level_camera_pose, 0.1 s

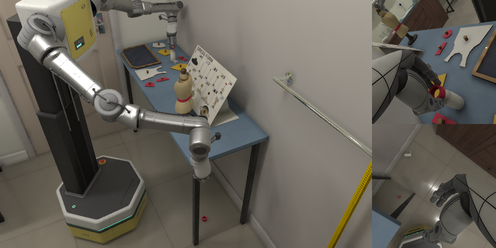R 36 986 907, -25 67 70, 32 74 -60, 59, tips 13 14 134, 26 88 136, 7 89 135, -11 43 71. L -109 998 2033, 10 99 -4, 6 4 100, 26, tips 15 -27 134, 25 -68 136, 6 -71 134, -11 -47 60. Base. Camera 1916, -1 64 77, 100 1 0
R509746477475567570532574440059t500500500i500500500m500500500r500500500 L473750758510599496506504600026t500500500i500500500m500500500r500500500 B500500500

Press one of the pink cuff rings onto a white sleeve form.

Rm500501500r500500499 L473750758510599496506503600012t509467489i497519493m500512495
